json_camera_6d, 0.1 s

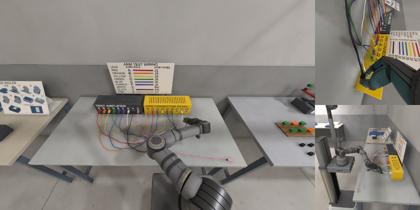R 239 123 854, 34 9 94, -88 -33 35, 2, tips 13 28 104, 13 47 105, 6 38 53. Base. Camera 760, 0 -71 -70
{"arm": {"position": [0.239, 0.123, 0.854], "rotation": [-0.345, 0.938, 0.033, -0.876, -0.334, 0.347], "gripper": 0.002, "thumb": [0.013, 0.028, 0.104], "index": [0.013, 0.047, 0.105], "middle": [0.006, 0.038, 0.053]}, "base": [0.000, 0.000, 0.000]}

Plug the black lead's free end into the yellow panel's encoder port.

{"arm": {"position": [0.244, 0.098, 0.874], "rotation": [-0.180, 0.983, -0.021, -0.967, -0.173, 0.188], "gripper": 0.000, "thumb": [0.015, 0.037, 0.101], "index": [0.015, 0.038, 0.102], "middle": [0.006, 0.038, 0.053]}, "base": [0.000, 0.000, 0.000]}
